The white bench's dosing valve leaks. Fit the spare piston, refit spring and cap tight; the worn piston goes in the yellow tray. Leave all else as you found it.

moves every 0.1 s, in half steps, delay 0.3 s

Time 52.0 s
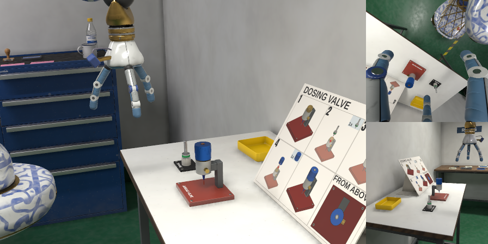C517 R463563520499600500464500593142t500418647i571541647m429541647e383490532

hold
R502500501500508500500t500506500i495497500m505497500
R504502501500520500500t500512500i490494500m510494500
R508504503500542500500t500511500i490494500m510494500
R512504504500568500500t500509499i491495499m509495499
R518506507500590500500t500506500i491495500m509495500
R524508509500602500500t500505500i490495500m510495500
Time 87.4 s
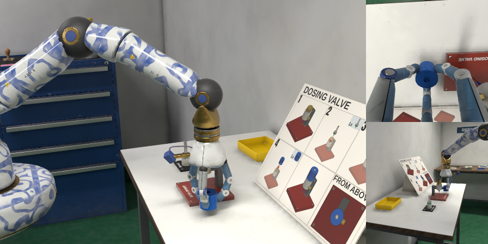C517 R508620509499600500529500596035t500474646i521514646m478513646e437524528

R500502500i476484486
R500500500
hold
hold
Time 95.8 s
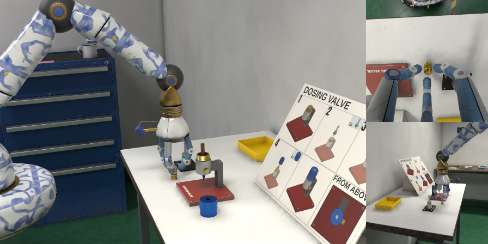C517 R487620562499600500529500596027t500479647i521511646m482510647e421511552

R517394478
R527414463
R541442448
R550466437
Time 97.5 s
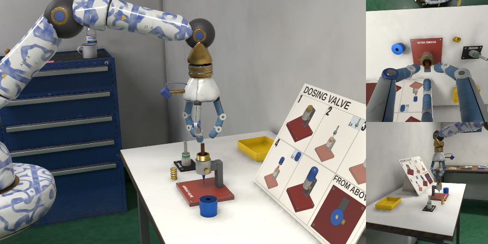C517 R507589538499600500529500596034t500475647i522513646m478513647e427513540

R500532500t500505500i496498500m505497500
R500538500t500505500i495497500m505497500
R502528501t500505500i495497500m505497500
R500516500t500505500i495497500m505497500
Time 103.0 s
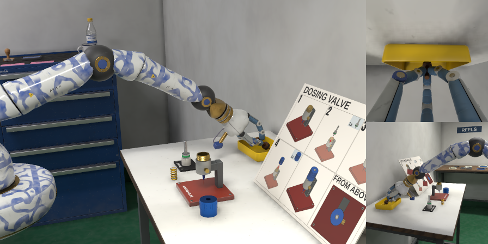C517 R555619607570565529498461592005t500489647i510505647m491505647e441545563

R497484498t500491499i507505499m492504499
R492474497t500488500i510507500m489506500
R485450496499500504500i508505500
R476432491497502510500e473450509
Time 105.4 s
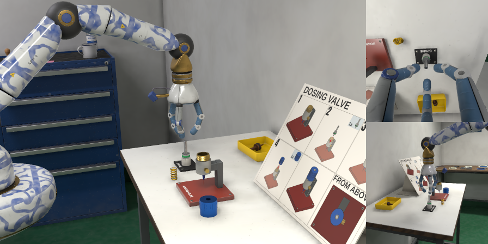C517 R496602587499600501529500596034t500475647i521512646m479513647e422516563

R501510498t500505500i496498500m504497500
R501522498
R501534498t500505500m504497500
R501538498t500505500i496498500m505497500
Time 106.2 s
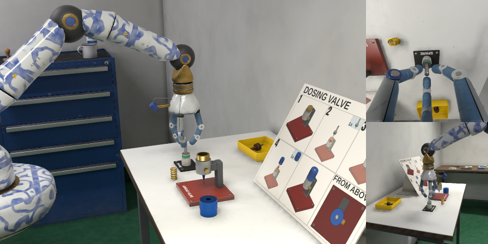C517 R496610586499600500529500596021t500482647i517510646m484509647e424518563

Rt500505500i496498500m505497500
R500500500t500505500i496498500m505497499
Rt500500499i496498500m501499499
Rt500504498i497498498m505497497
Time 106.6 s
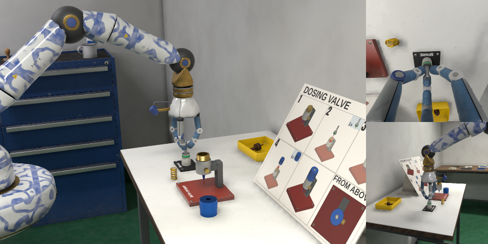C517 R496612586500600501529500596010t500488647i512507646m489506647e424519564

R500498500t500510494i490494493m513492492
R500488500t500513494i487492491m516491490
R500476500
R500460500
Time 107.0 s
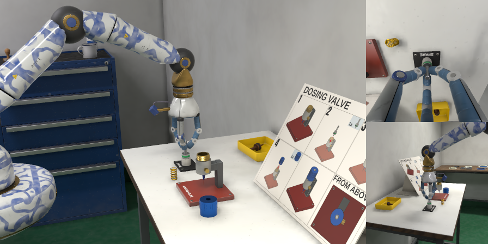C517 R496612586500600501529500596007t500489647i510506647m490506647e424519564

R501444498
R502424494t500512493i485491490m516490489
R503412487t500514492i483490489m518488488
R504414470t500515491i481489487m520487486
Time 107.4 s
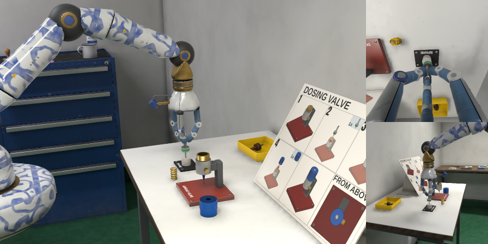C517 R496606586500600501529499596005t500491646i510506646m492506647e423518563

R509430451
R516450428
R518470410
R522486395
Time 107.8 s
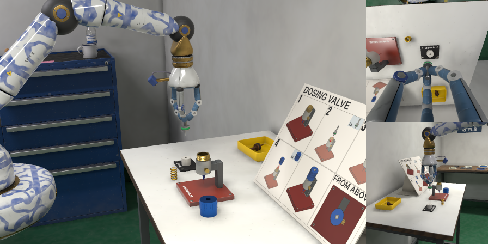C517 R497588581500600501529499596004t500491646i510506646m492505646e420513559

R523496388
R522500392
R519500403
R515504420e516508477
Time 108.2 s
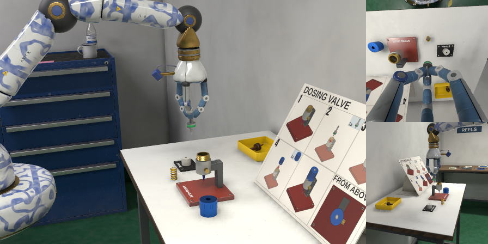C517 R502582561500600501529499596004t500491646i510506646m492505646e422511551

R513510439
R509522463
R502534481
R501530493
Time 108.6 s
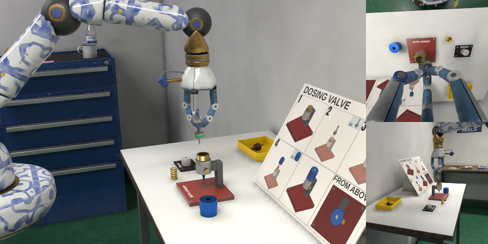C517 R506583541499600501529499596004t500491646i510506646m492505646e425512543

R500518500
R500510500
R500504500
Ri481490487m518487486
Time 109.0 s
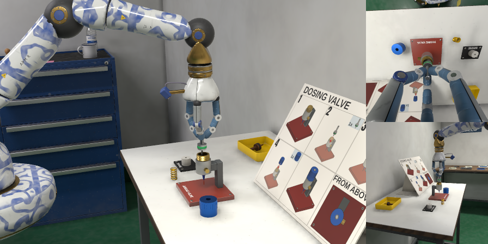C517 R507589537499600501529499596004t500491646i510506646m492505646e427513541

hold
hold
R500500500
R501502498
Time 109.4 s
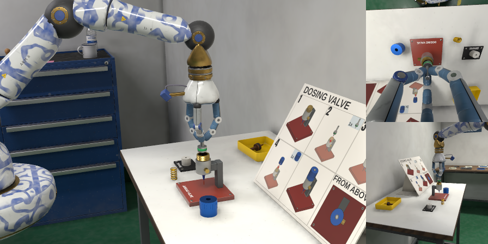C517 R507590537500600501529499596004t500491646i510506646m492505646e427514541

R502506497
R501508498
R500510500
R500510500
R500510500
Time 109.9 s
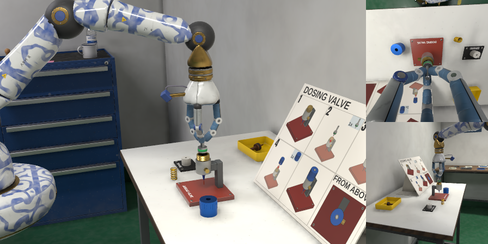C517 R507591537500600501529499596004t500491646i510506645m492505646e428514541

R500510500
R500510500
R500510500
R498510499
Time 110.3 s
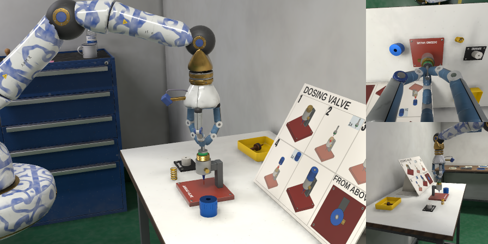C517 R507593537499600501529499596004t500491646i510506645m492505646e428514541

R498510499
R500510500
R500510500
R500506500
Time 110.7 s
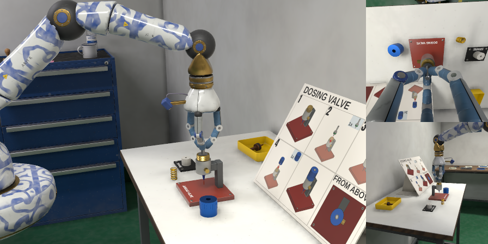C517 R507596537500600501529499596004t500491646i510506645m492505646e428515542

R500502500
hold
hold
R500498500500502500500t500512494i485492491m514490491
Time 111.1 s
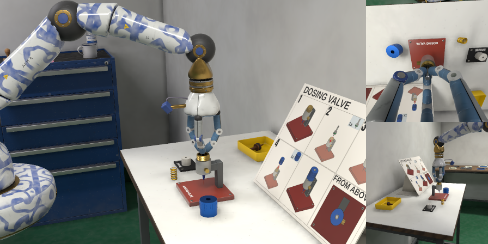C517 R507598537500600501529499596004t500491646i510506645m492505646e429515542

Rt500504498i495497497m505497497
Rt500499500i501500500m499500500
R498500499500498500500t500499500i501501500m499500500
R498498499t500498500i501501500m499501500
R500494500t500498499i501501499m499501499
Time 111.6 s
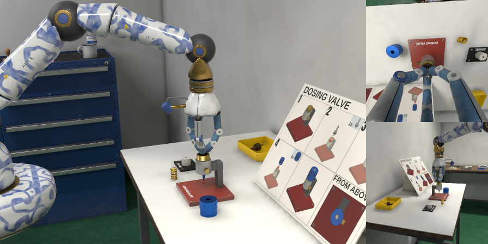C517 R507598537500600501530499596005t500491646i510506646m492505647e429515542

R500484500t500494499i505503499m494503499
R499472502t500489500i510506500m490505500
R494456508t500484500i514508501m486508500
R486448517m489506500
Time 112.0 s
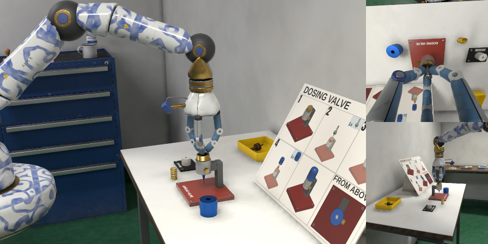C517 R507597537500600501529499596009t500488646i512507646m490507647e429515542

R471462536t500492500i505503501
R457482558
R444498573
R438510581
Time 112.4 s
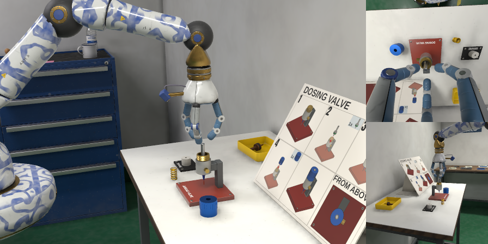C517 R506590538500600501529499596034t500475646i523513646m479512646e426512542

R445532572499500502500
R458554556
R472576539e500506526
R484586520
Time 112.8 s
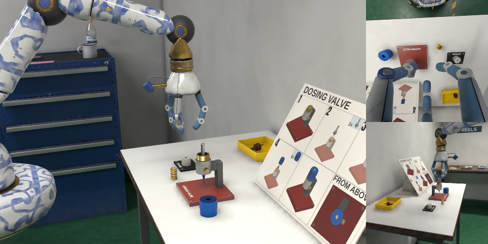C517 R494588554500600501529499596043t500470646i526515647m475515646e416505547

R493580509
R498564503
R500542500
R500524500
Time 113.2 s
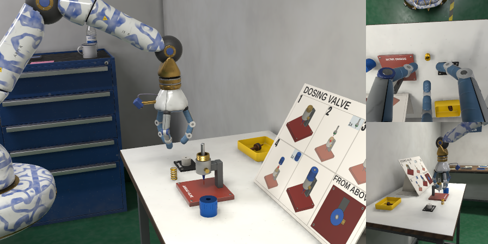C517 R487603562499600500529501596044t500470646i526515647m475515646e415506552

R498510499
hold
R501500498
hold
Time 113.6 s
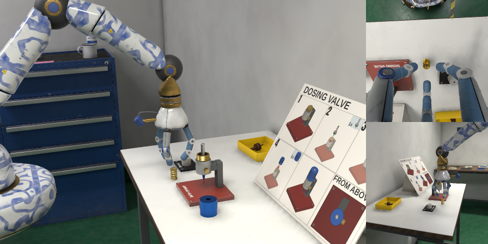C517 R487614563499600500529500596044t500470646i526515647m475515646e418509553

hold
hold
R500510500t500504500i496497500m504498500
R500520500
R500530500t500504501i495497500
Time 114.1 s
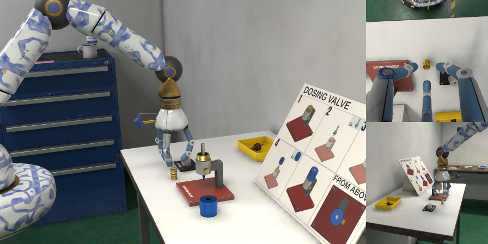C517 R487614563499600500529500596044t500470646i526515647m475515646e419509553

R501536498t500504501i495497500m504498501
R501530498t500505500i495497500m503498500
R500518500t500506500i495497500m504497500
Rt500506500i495497500m505497500
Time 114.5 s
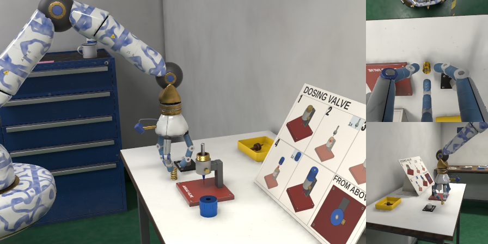C517 R487619563499600500529500596035t500474647i521512647m478513646e420510554

R499502502t500506500i495497500
Rt500506500i495497500m504498500
Rt500506500i495497500m505497500
Rt500501500i499499500m505497500
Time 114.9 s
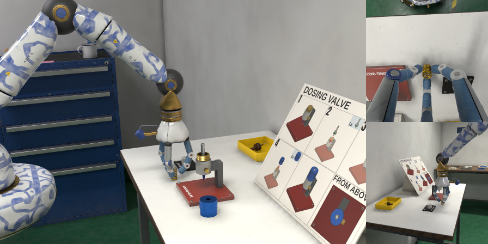C517 R487623563499600500529500596022t500481647i516509647m483510647e422512554

Rt500503498i495497497m504497498
R500498500t500504497i494497496m505497496
R500486500m504498497
R500468500
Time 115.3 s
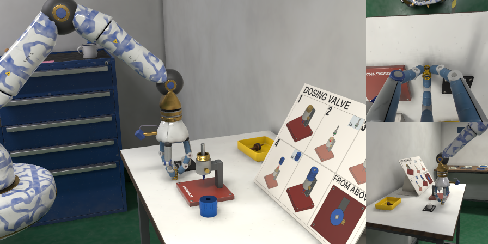C517 R487623563499600500529500596016t500484648i514507648m486508648e422512554

R500440500i496497498
R501414498
R504390495
R506382489
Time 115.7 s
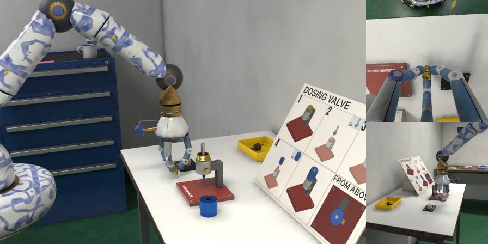C517 R487619563499600500529500596015t500485647i512507647m485508647e421511554

R516392477
R527410463e499496489
R541436448
R550462437
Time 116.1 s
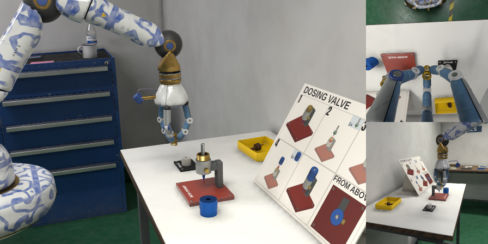C517 R488594561500600500529500596015t500485646i513507647m485509647e413504550

R555484428
R553498427
R545512441
R532522457
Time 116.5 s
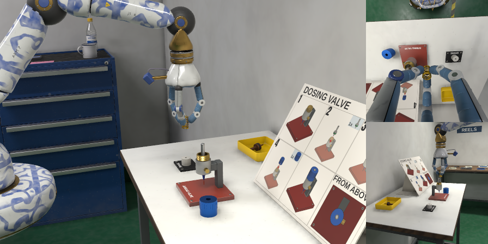C517 R497582549499600500529500596015t500485646i513507647m485509647e417505547

R519522477
R506518492
R501510498
R500504500
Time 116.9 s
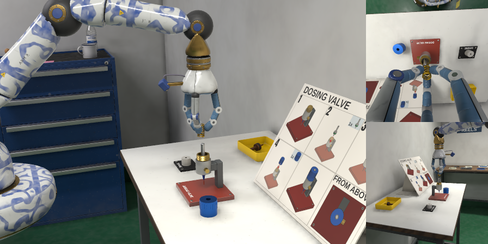C517 R506585538499600500529500596015t500485646i513507647m485509647e426512542

hold
hold
R497508500
R497518500
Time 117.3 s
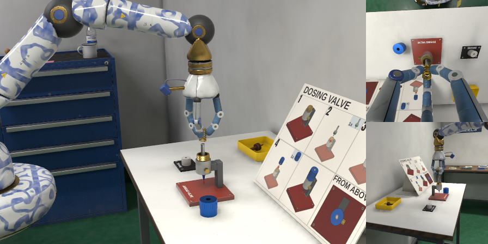C517 R507587538499600500529500596015t500485646i513507647m485509647e427513541

R500526500
R500534500
R500536500
R500532500
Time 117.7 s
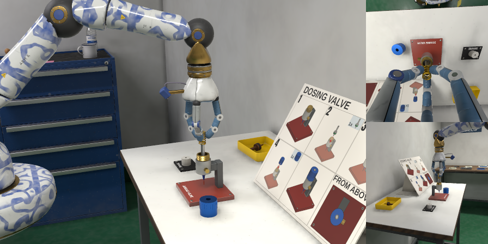C517 R506589538499600500529500596015t500485646i513507647m485509647e427513542

R500524500
R500514500
R498506499
R500502500
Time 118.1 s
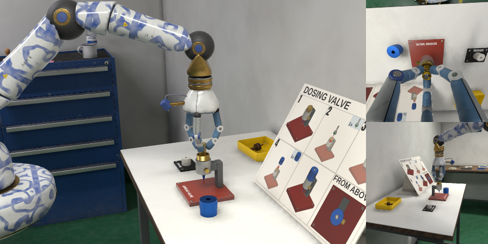C517 R507597538499600500529500596015t500485646i513507647m485509647e428514542

R500500500
Rt500503499i495498498m504496498
hold
hold
R500500500500502500500t500502499i498499499m502499499
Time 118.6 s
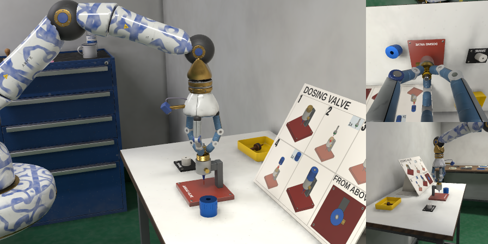C517 R507598538499600500529500596015t500485646i513507647m485509647e429515542

Rt500501500i501500500m500501500
Rt500499500
Rt500498500i502501500m499501500
R500498500500498500500t500497500i502501500m498501500
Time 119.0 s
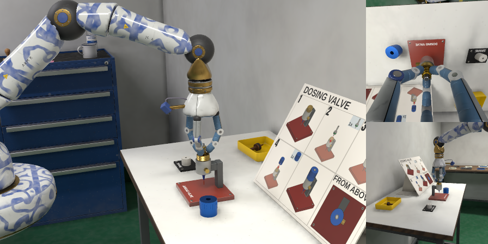C517 R506598538499600500529500596016t500484647i512508647m485508647e429515542

R500494500t500497500i503501500m497502500
R500484500t500492500i508504500m493504500
R500472497t500488500i512507500m489506500
R501458493t500484500i515509500m486508500
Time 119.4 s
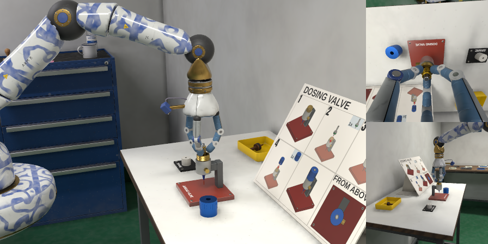C517 R506598538499600500529500596020t500482647i515508647m484509647e429515542

R501448483t500483500i516510500m484509500
R501458460m490506500
R503478436
R503498416
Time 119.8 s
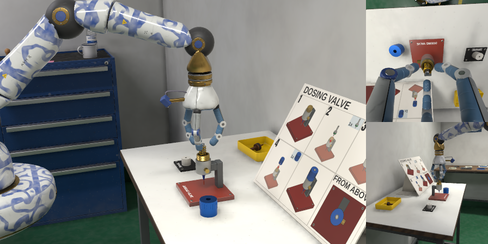C517 R507592537499600500529500596044t500470647i525514647m474515647e428514541

R504512408
R504534418e517516472
R501558437
R501578463
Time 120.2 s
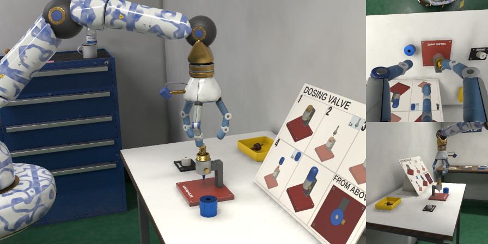C517 R507587524499600500529500596068t500458647i537521647m464521647e428513535

R500584477
R500576490
R500562497
R500540500
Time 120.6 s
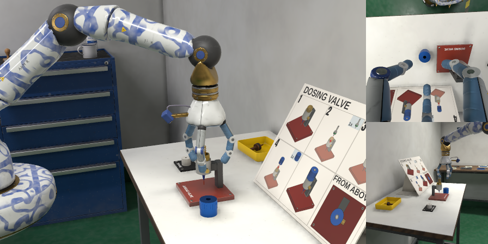C517 R508599510499600501529500596068t500458647i537522647m464521647e432518530

R500522500
R499510502
hold
R500500500
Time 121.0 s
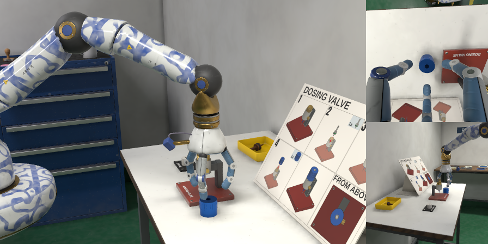C517 R508613509499600500529500596068t500458647i537522647m464521647e435522529

hold
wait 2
R500510500t500506500i495497500m505497500
R500524500
R500536500t500506500m505497500
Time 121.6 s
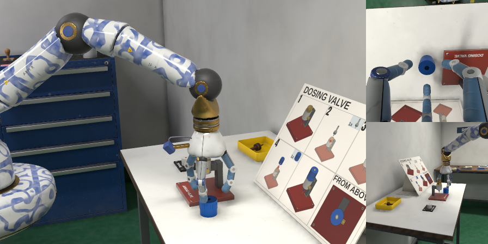C517 R508614509499600500529500596068t500458647i537522647m464521647e436522529

R502542501t500506500i495497500m505497500
R502534501t500506500i495497500m505497500
R500522500t500506500i495497500m505497500
Rt500506500i495497500m505497500
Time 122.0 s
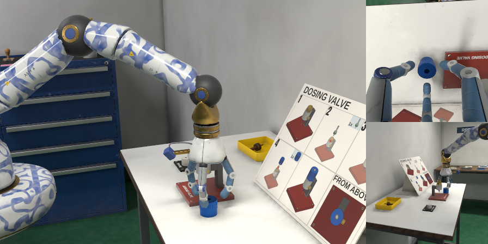C517 R508618509499600500529500596059t500463647i533519647m467519647e437524529

R500502500t500506500i495497500m505497500
Rt500506500i495497500m505497500
Rt500506500i495497500m505497500
Rt500506497i493496497m507496497
